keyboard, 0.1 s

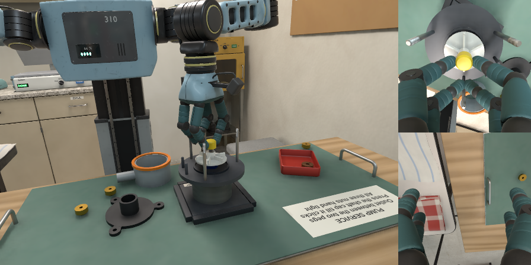R -459 79 423, 0 100 0, 99 0 17, 112, tips 19 -66 131, 19 66 131, -19 66 131, -19 -66 131. L 1 183 487, 0 100 0, -69 0 -73, 17, tips 19 16 131, 19 -18 131, -19 -6 130, -19 6 131. Base. Camera 322, -1 33 94, 100 4 0

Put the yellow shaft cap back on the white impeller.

L> f1 x15
